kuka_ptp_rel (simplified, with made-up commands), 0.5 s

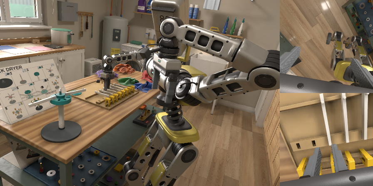R joints 92 109 -104 114 -95 80 47, 253 -505 94, 0 0 -100, -67 -74 0, 24. L joints 26 124 20 131 -34 101 -136, 198 277 388, 0 0 -100, 0 -100 0, 110. Torso joints 411. Base. Camera 478 857 631, -31 -88 -37, -95 29 11

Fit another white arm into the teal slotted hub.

R: PTP_REL {A1 -0.02, A2 0.03, A3 -4.13, A4 -1.73, A5 -1.07, A6 -4.05, A7 0.60}
L: PTP_REL {A1 -0.04, A2 0.14, A3 0.12, A4 -0.05, A5 0.12, A6 -0.01, A7 0.00}
